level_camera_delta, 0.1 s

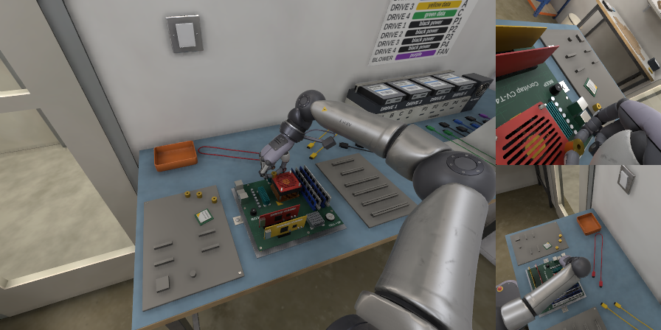R 67 419 420, 1 100 0, -89 1 -46, 3, tips 15 28 89, 15 50 91, 6 37 57, -8 34 51. Base. Head -30 42. Camera 477, 0 67 74, 100 0 0

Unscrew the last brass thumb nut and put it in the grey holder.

R499500498500429501497t500504498i502491495m500500498r500500499 B500500500 E499500
